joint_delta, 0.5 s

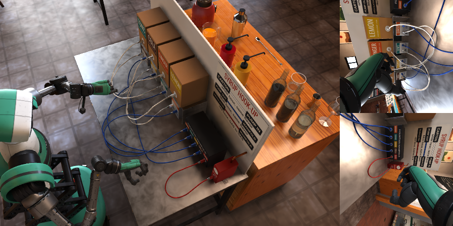R joints 36 50 -8 135 23 -99 -13, 497 -337 1014, 29 -67 -68, 92 40 -1, 15, tips 17 26 107, 17 68 108, 7 44 74, -10 40 66, -21 39 59. L joints 63 38 -40 131 17 -115 0, 502 208 1035, 30 66 -69, -91 42 0, 29, tips 16 -16 107, 16 -78 107, 6 -43 74, -10 -40 66, -21 -39 60. Torso joints 200. Base. Camera 434 -785 2192, 22 51 -83, 91 -41 0

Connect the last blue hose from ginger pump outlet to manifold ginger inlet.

R502500499499500499500499t500500500i501501500m500500500r500500500l500500500 L501499500499500499499501t500501501i500500500m499500500r500500500l500500500 B500500500
